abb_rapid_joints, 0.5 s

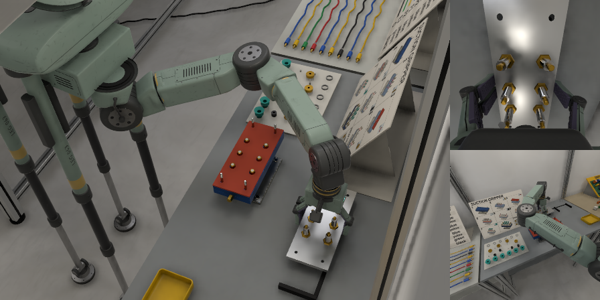R joints -42 102 89 82 79 93 43, 808 3 874, 0 0 -100, 99 12 0, 100. Torso joints 605. Base. Camera 1073 -720 2029, -39 53 -75, 85 52 -8
MoveAbsJ [-42.0,101.6,88.8,82.0,78.7,92.7,42.6], vmax, fine, tool0;
g_MoveTo 99.8;
Set_torso [605.1];
Set_base [0.0,0.0,0.0];

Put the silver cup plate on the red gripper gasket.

MoveAbsJ [-49.9,107.9,80.8,95.5,71.3,96.9,34.8], vmax, fine, tool0;
g_MoveTo 89.8;
Set_base [-0.1,0.2,0.0];
